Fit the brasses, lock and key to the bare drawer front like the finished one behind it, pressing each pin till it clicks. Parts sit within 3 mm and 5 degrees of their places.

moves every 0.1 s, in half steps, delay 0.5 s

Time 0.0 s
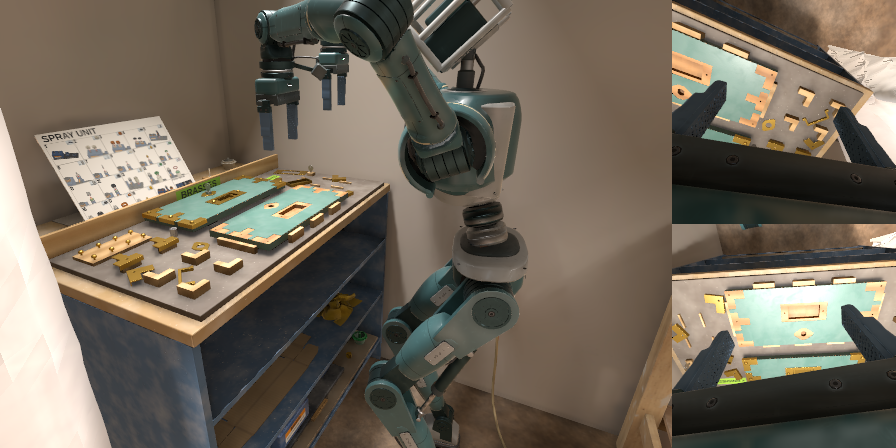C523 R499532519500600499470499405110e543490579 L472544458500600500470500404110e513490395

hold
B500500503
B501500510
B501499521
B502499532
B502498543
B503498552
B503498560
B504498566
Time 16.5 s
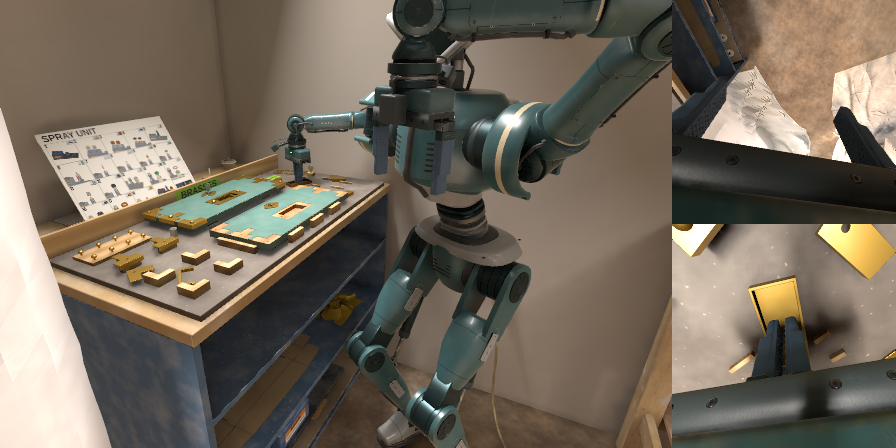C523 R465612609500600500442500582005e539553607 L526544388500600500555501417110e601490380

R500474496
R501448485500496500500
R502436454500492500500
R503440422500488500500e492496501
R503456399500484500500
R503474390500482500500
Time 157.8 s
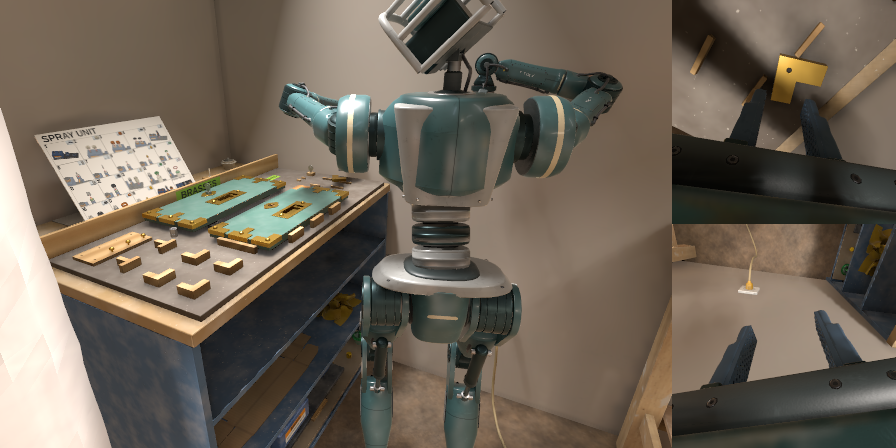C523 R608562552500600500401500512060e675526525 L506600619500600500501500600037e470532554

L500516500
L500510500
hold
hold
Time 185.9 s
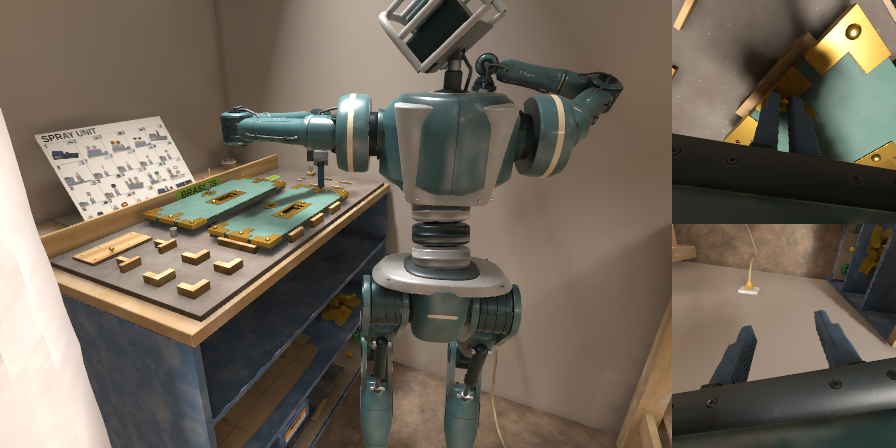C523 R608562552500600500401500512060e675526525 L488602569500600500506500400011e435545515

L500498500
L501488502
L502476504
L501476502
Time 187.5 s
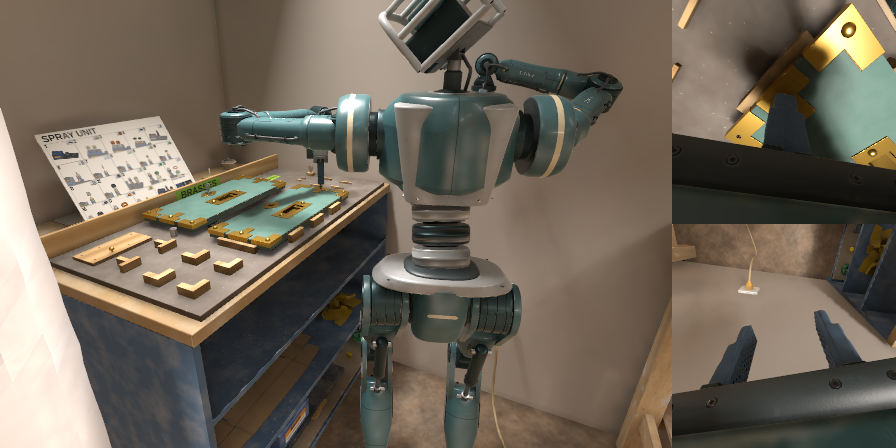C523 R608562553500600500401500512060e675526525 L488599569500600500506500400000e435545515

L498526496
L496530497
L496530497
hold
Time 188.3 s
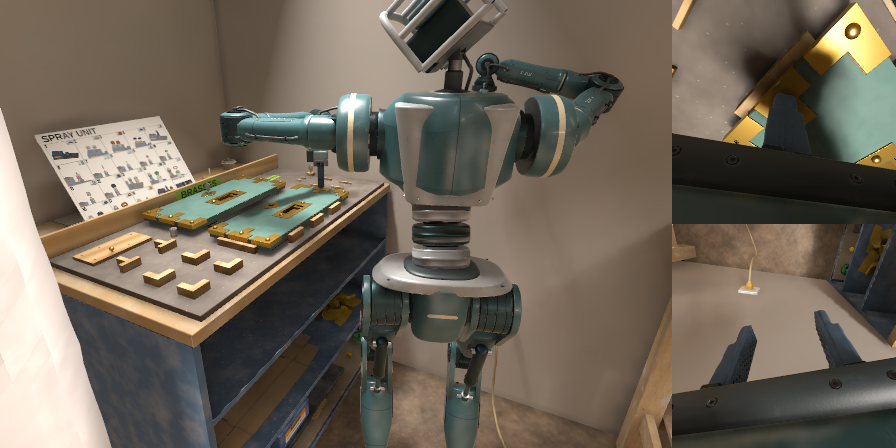C523 R608562552500600500401500512060e675526525 L488602569500600501506501400000e435546515

L468462474500494500500
L442468451500488500500
L420484431500482500524
L410494423500480500500e480502373
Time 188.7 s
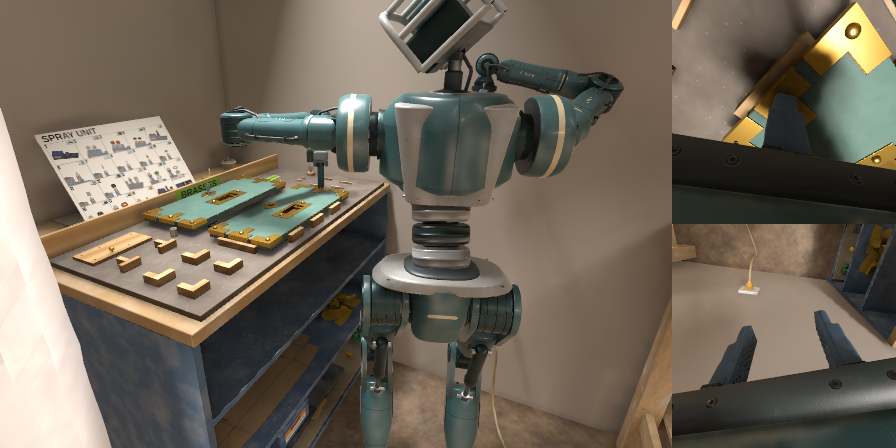C523 R608563552500600500401500512060e675526525 L488602569500600500506500400000e435546515

Re498502501 L410498423500480500500e492508370
L410500423499478498500e504510371
L410500423499478498500e515506379
L407502423498478501500e523504390
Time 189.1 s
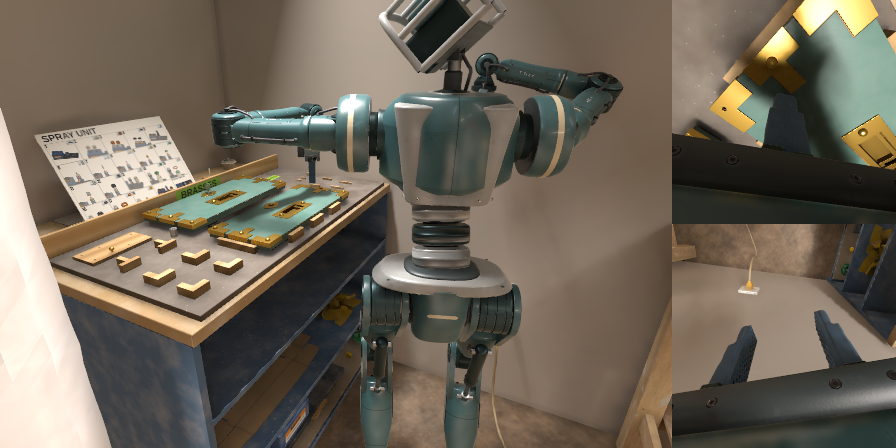C523 R608562553500600500401500512060e675526525 L476596559500600500514500401000e430544499

L407500423499476503500e531504395
L407500423499474503500e534500407
L410500423498474501500e536502422
L410502423498476501500e536502431
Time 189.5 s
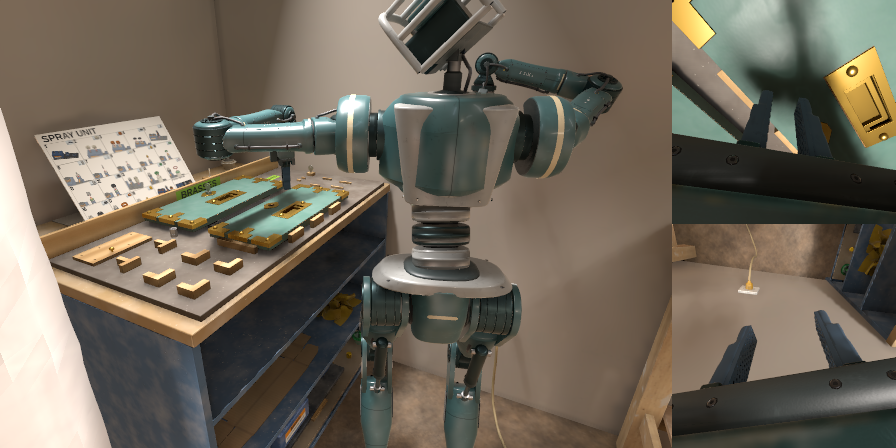C523 R608562553500600500401500512060e675526525 L459596545501600500528500404024e430546478

L410502423500476500500e534500441
L407500423500474500500e533500451
L407498423498474501500e527500461
L410502423498474501500e520498474
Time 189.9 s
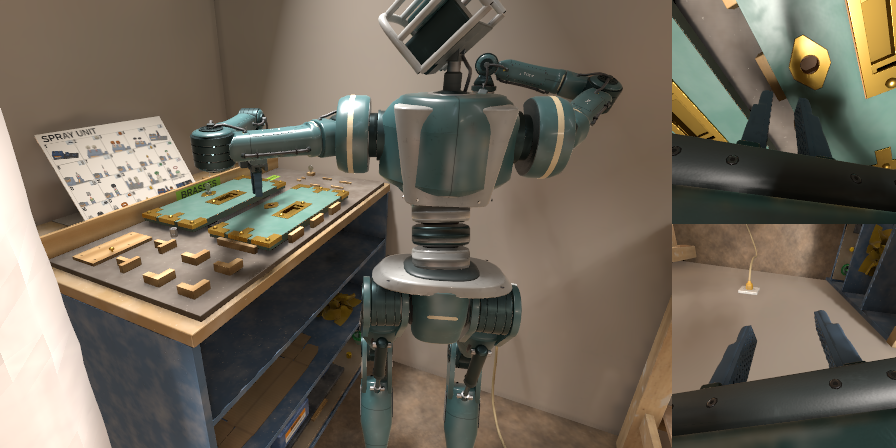C523 R608562552500600500401500512060e675526525 L439596528500600500544500410024e436546455

L410502423498476501500e515502481
L408498424499476503500e510498488
L407500423499476503500e503496496
L410500423499476503500e496496505
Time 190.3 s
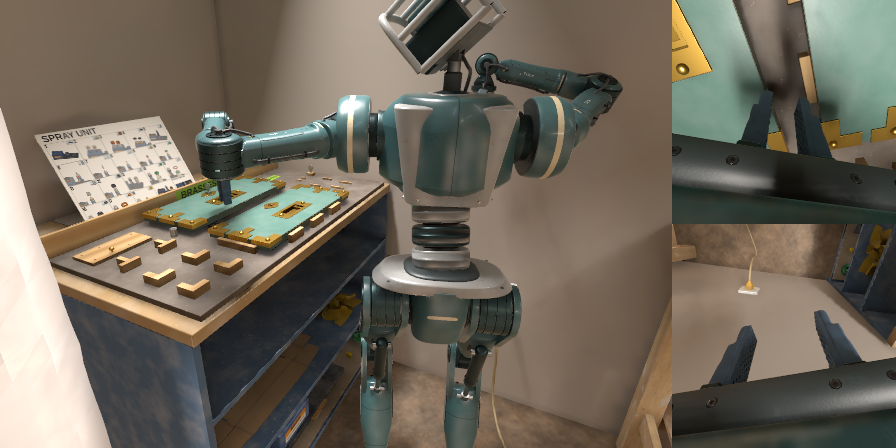C523 R608562553500600500401500512060e675526525 L417596510501600500562500422024e445546440

L410500423500478500500e490498512
L408500424500480500500
L408500424499480503500
L409500426499482503500
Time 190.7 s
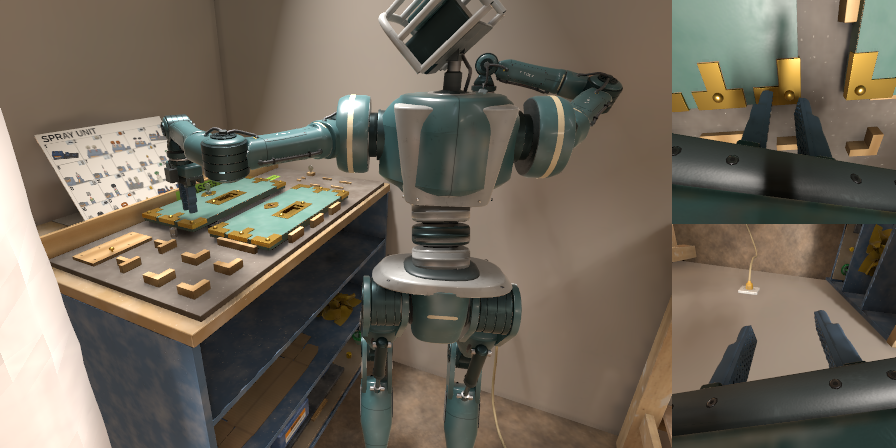C523 R608562552500600500401500512060e675526525 L400596496500600500574500432024e447547438

L413500431499484503500
L437510450498488501500
L463518472
L484516491499498503500
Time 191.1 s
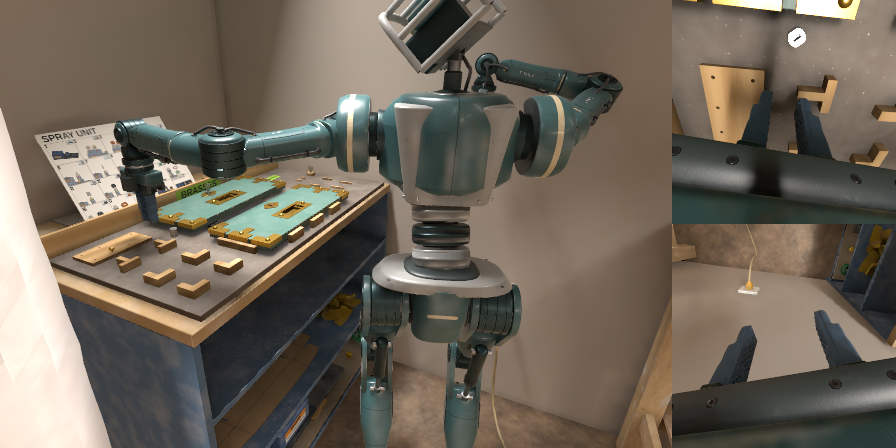C523 R608562552500600500401500512060e675526525 L380596479501600500584499445024e445546440

hold
L498500501
hold
hold
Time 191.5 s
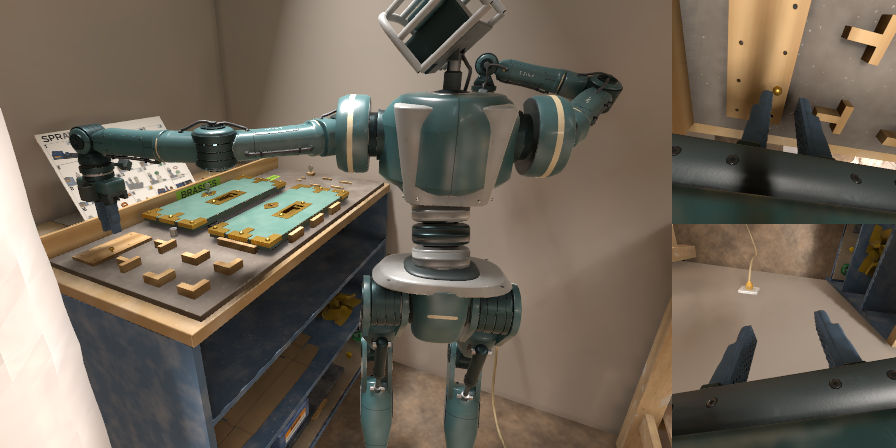C523 R608562552500600500401500512060e675526525 L365598466501600500589499455024e439544450

L499518503
L499536503
L500540500
L500532500
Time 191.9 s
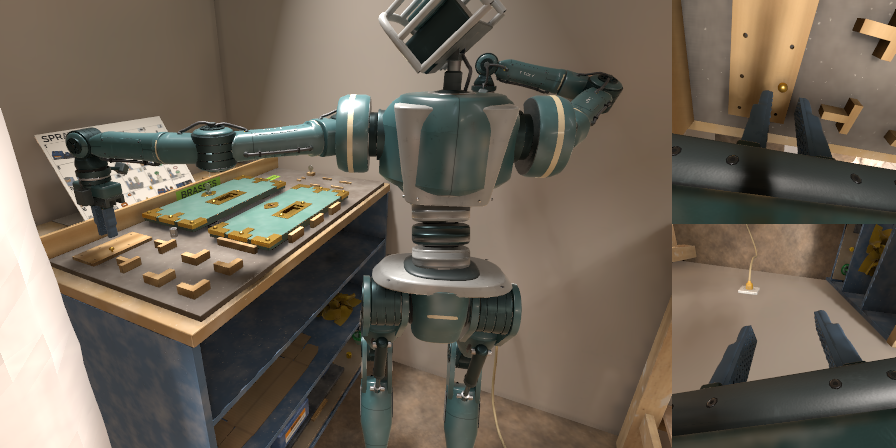C523 R608562552500600500401500512060e675526525 L364599465500600500589500455024e438545451

L500522500
L500516500e499516503
L500510500
hold
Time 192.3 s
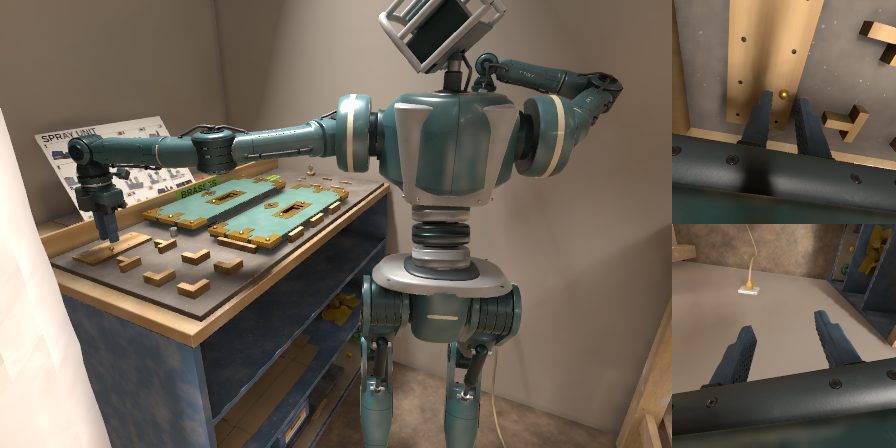C523 R608562553500600500401500512060e675526525 L364604466500600500589500455024e438547452

L500502500
L500500500500500500476
L500500500
hold
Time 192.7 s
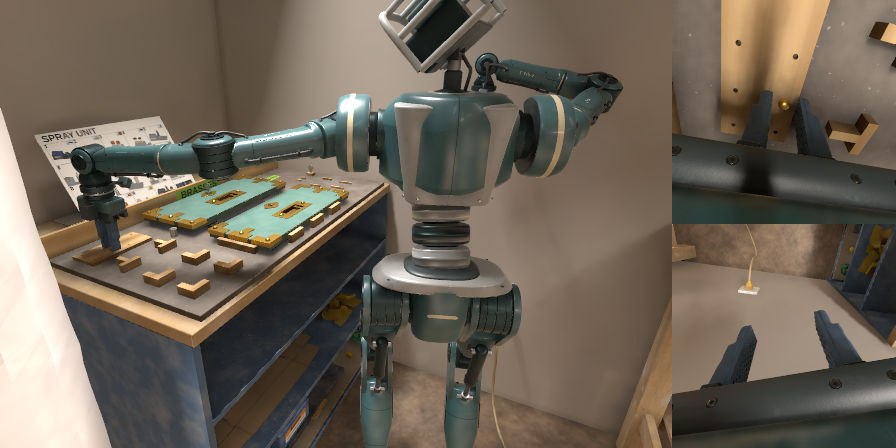C523 R608562553500600500401500512060e675526525 L364609466500600500589500455024e438550452

hold
hold
hold
L500480500
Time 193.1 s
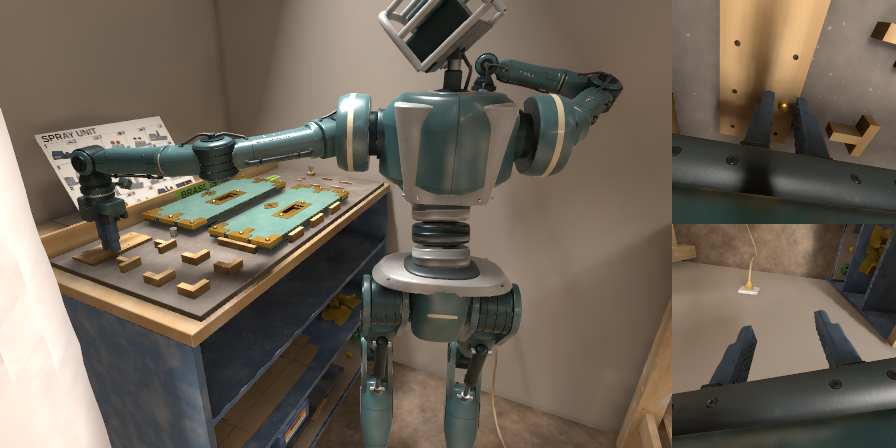C523 R608562553500600500401500512060e675526525 L364609466500600500589500455012e438551452

L505458504
L522438525500506500500
L543432547500512500500
L563450568499518498500
L575474582501520497500e521498466
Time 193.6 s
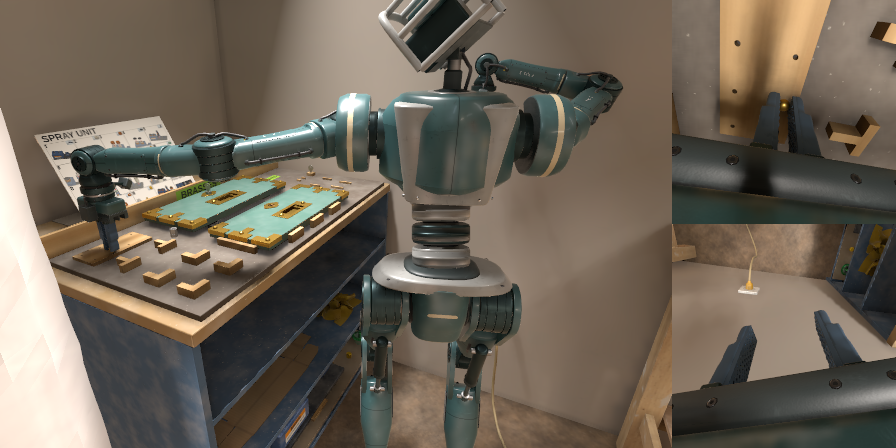C523 R608562553500600500401500512060e675526525 L364607466500600500589500455011e438550452

L581492588502520499500e516508475
L585500591502522499500e509506484
L583502592501524497500e504504495
L583502592501524497500e497504504
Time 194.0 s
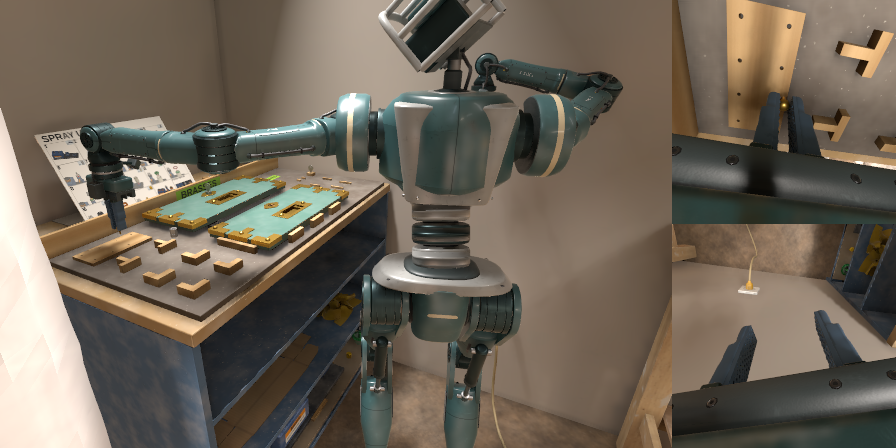C523 R608562552500600500401500512060e675526525 L370596472499600500586501450011e440545447

L583502592502524499500e492502511
L585502591502526499500e489504517
L582500590501526497500e481504528
L582500590501526497500e476502540
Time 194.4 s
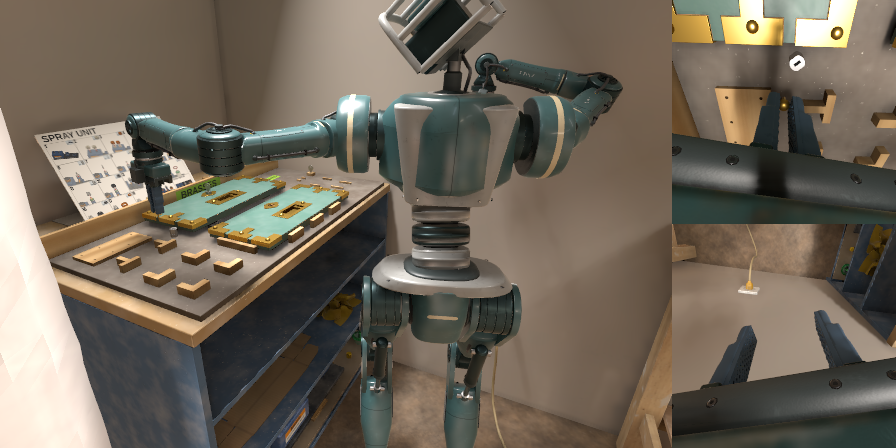C523 R608562552500600500401500512060e675526525 L387594491499600500577500437011e444545442

L582500590500526500500e472500546
L582500590500526500500e473498555
L582500590502526499500e470500563
L584500589502526499500e472500571
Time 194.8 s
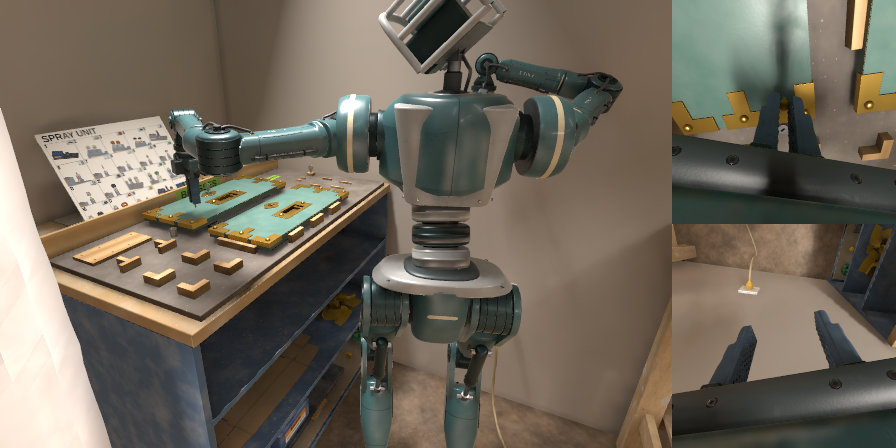C523 R608562552500600500401500512060e675526525 L405594510499600500564500423011e443545444

L583502587502526499500e472500580
L581500588502526499500e475498590
L581500588499524498500e480498599
L581500588500524500500e487498604
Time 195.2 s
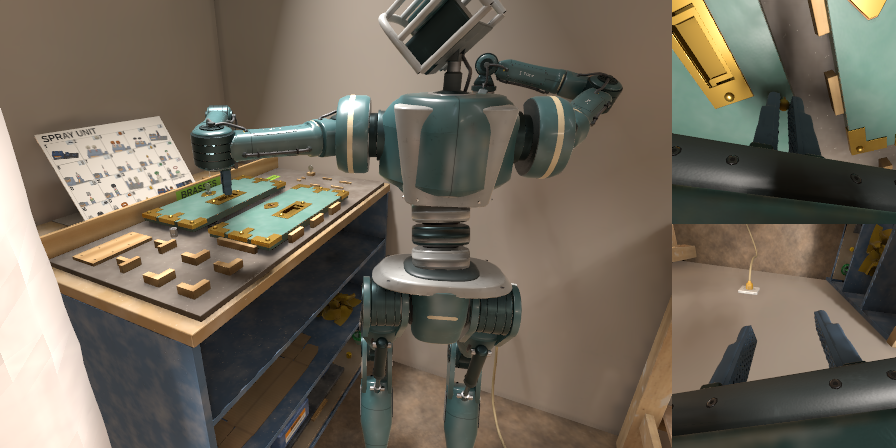C523 R608562553500600500401500512060e675526525 L423594529499600500548500413011e437545453

L582500590502522499500
L582500590502522499500
L581502588500520500500
L578504583500518500500
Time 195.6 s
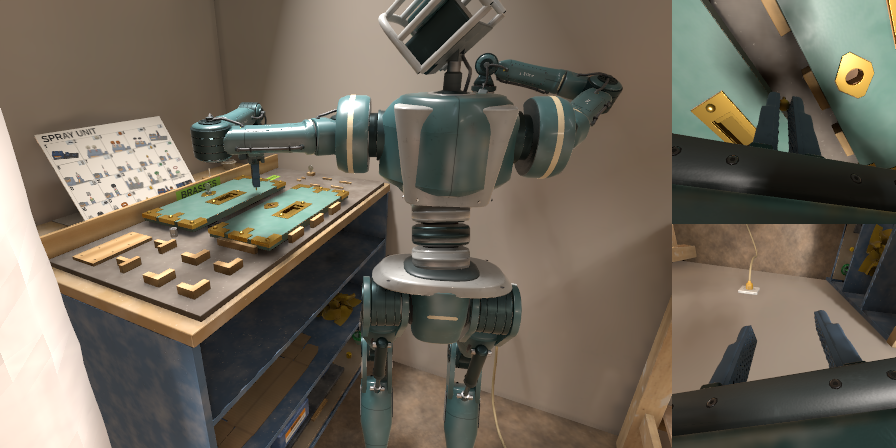C523 R608562552500600500401500512060e675526525 L440594548500600500531500405011e431545471

L559518564502514499500
L537532539502510499500
L516526517
hold
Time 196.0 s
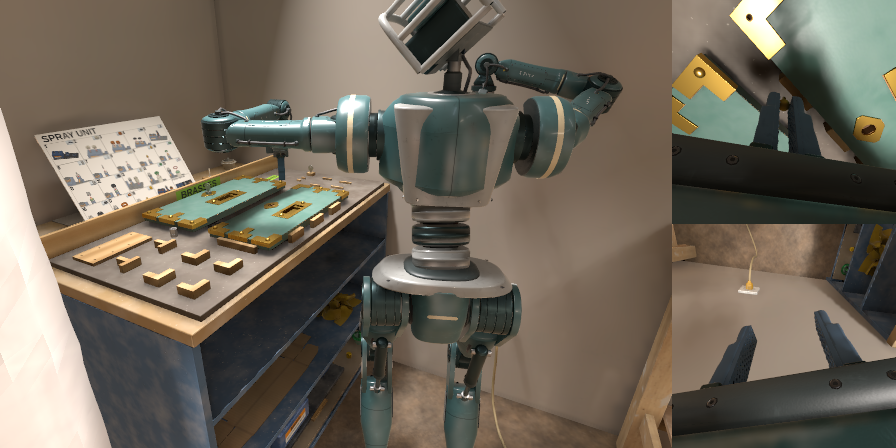C523 R608562552500600500401500512060e675526525 L458594567500600500515500401011e430545494

hold
hold
hold
L501504502
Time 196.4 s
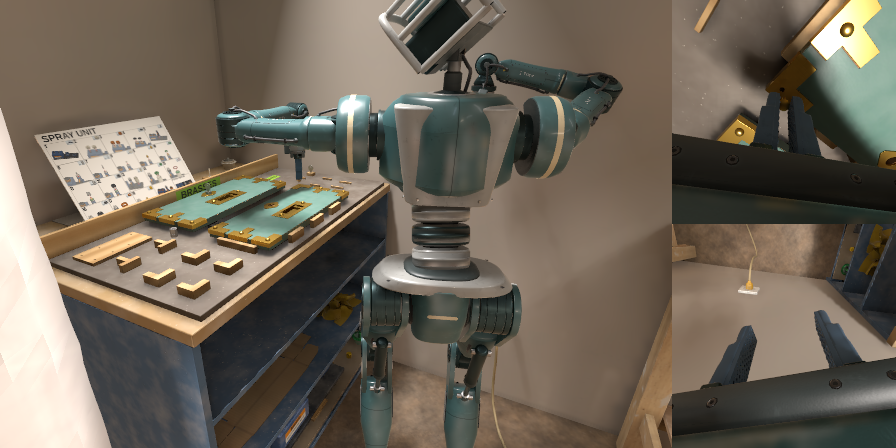C523 R608562553500600500401500512060e675526525 L469598578500600500505500400011e433545512

L501508502
L501510502
L500508500
L500506500
L500506500
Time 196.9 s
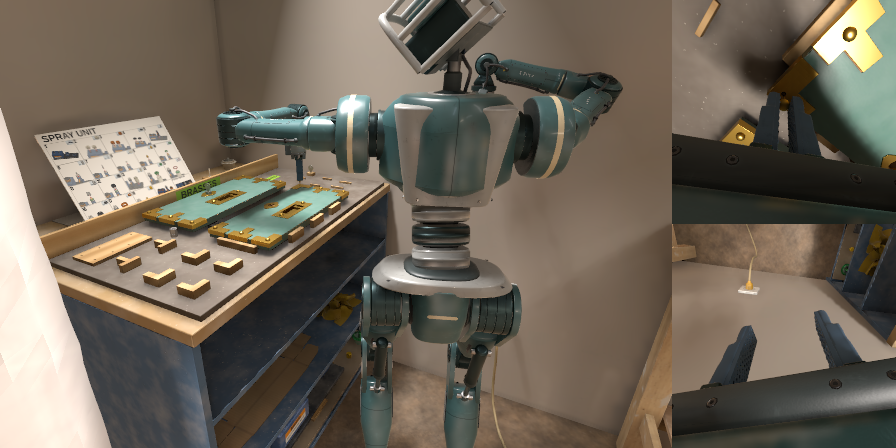C523 R608562553500600500401500512060e675526525 L469599579500600500505500400011e434546512

L500508500
L500508500
L499508498
hold
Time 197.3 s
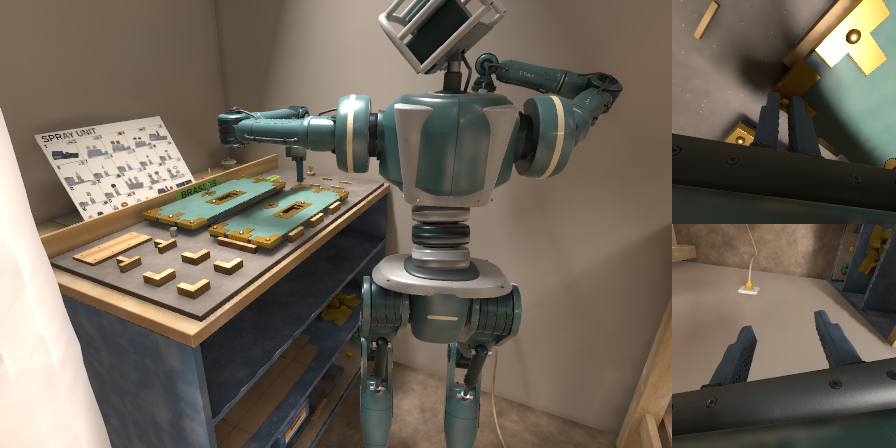C523 R608562553500600500401500512060e675526525 L470600579500600500505500400011e434546513

hold
hold
L500506500
L500508500
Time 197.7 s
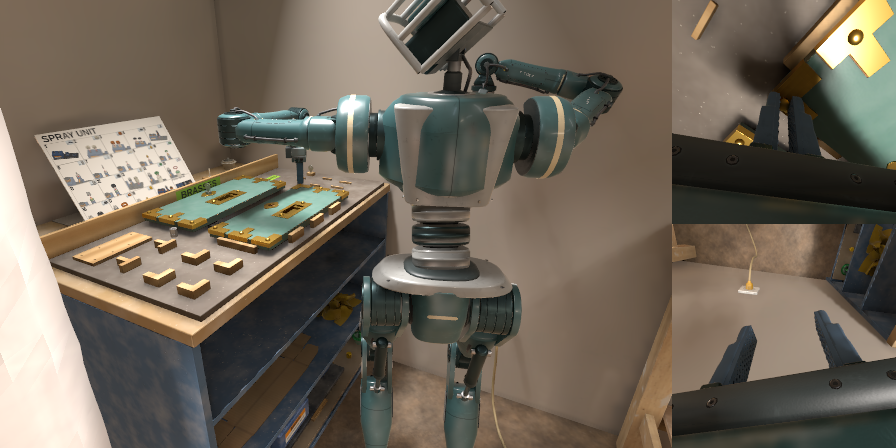C523 R608562552500600500401500512060e675526525 L470601579500600500506500400011e434546513

L499510498
L499510498500500500510
L499510498500500500506
hold
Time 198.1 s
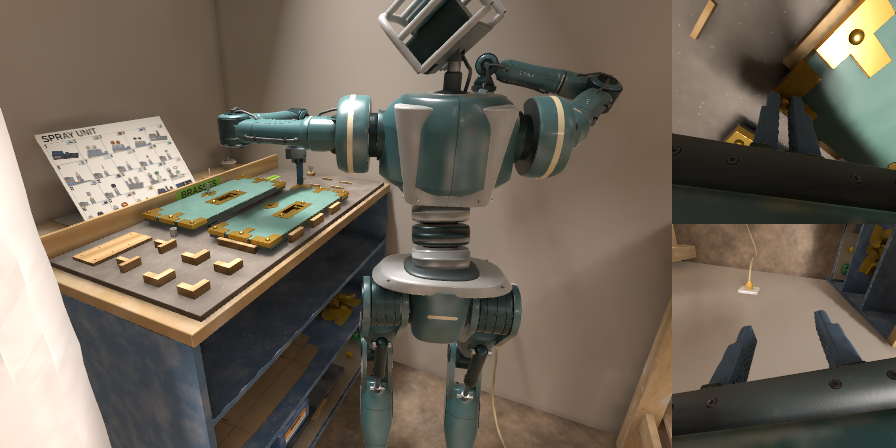C523 R608562552500600500401500512060e675526525 L469602579500600500506500400011e434546512

hold
L500498500
L501486502
L501476502
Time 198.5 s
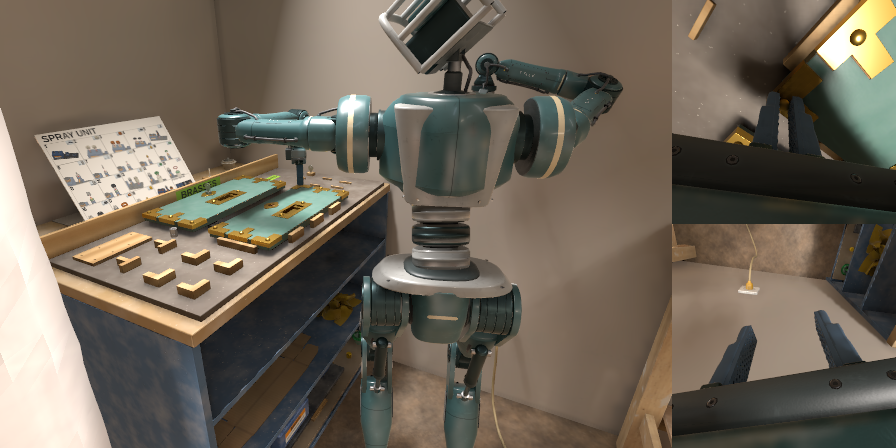C523 R608562552500600500401500512060e675526525 L469603579500600500505500400016e434546512

L501478502
L500488500
L500494500
hold
hold
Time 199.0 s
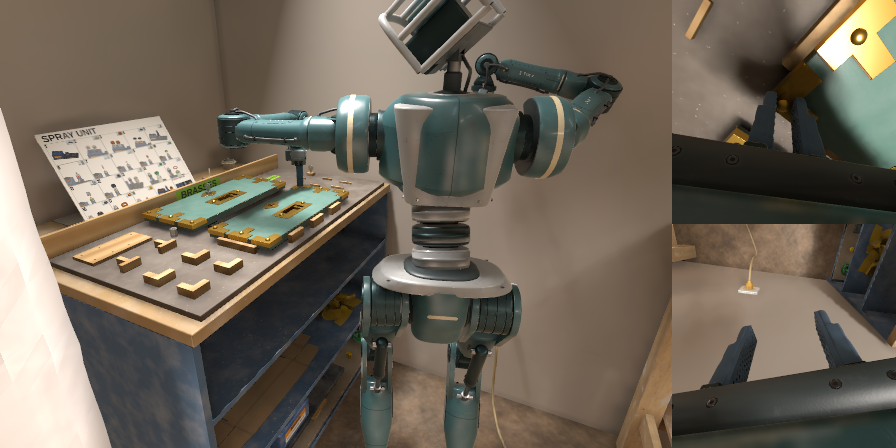C523 R608562553500600500401500512060e675526525 L469603579500600500506500400017e434546512

L500500500500500500483
hold
hold
hold
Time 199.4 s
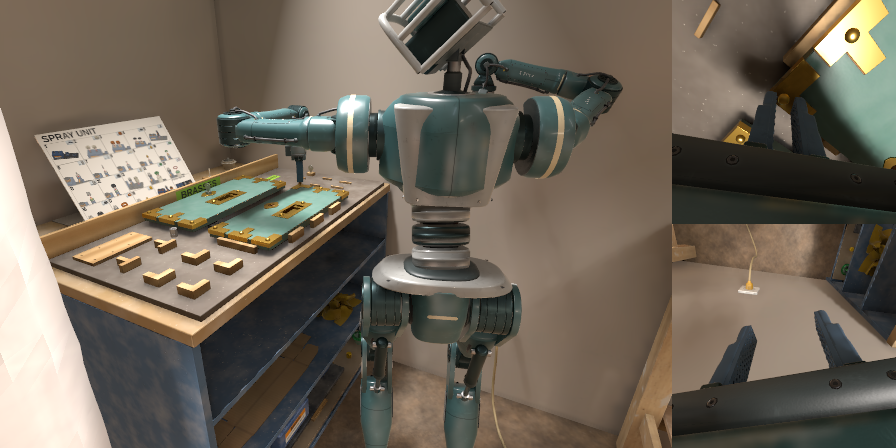C523 R608562553500600500401500512060e675526525 L469600579500600500505500400017e434546512

L500502500
L500508500
L500514500
L499518498
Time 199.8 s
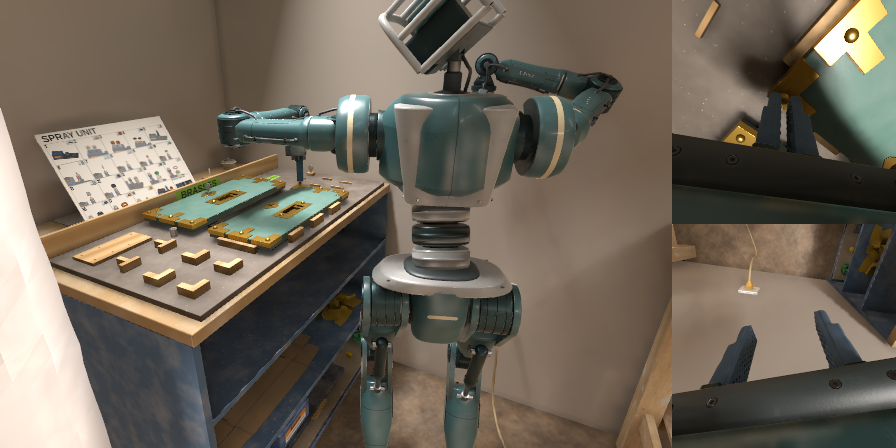C523 R608562553500600500401500512060e675526525 L469599579500600500505500400004e434546512

L499518498
L498524496
L498528496
L498522496
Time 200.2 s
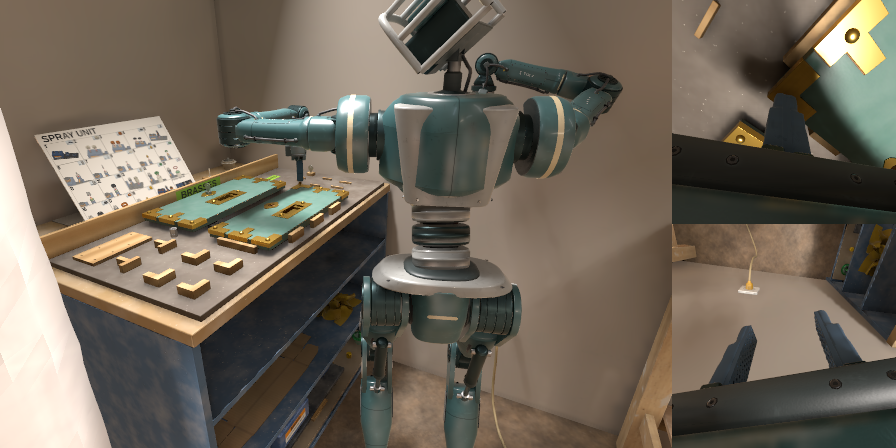C523 R608562552500600500401500512060e675526525 L469600579500600500506500400000e434546512

hold
hold
L499510498
L496498497
